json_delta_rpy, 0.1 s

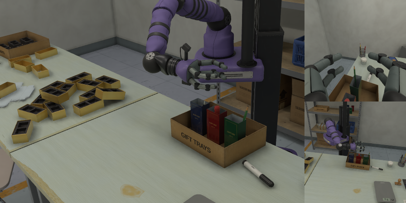R 75 683 262, -90 43 -6, 43 90 0, 60, tips 18 -38 139, 18 38 139, -18 38 139, -18 -38 139. Camera 113 1872 763, 14 -89 -44, -99 -12 -8

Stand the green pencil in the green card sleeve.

{"done": true}
